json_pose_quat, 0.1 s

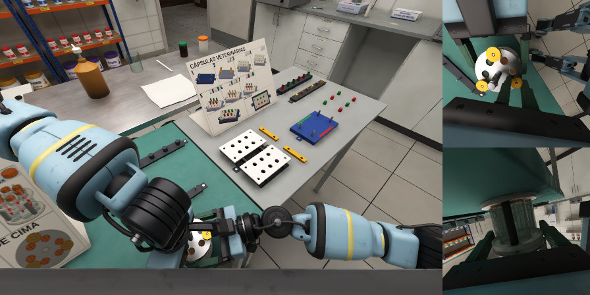R 271 71 62, -14 96 -25, -99 -14 0, 93. L 235 87 101, 0 0 -100, -99 16 0, 21. Base. Head 0 47. Camera 120 0 562, 68 0 -73, 0 -100 0
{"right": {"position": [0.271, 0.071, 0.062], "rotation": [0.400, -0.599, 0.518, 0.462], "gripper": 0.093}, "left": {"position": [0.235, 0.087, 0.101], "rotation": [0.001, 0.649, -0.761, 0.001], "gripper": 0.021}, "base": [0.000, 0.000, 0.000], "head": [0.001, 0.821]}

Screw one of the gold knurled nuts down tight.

{"right": {"position": [0.272, 0.072, 0.061], "rotation": [0.400, -0.598, 0.519, 0.462], "gripper": 0.084}, "left": {"position": [0.235, 0.085, 0.100], "rotation": [0.003, 0.669, -0.743, 0.004], "gripper": 0.000}}
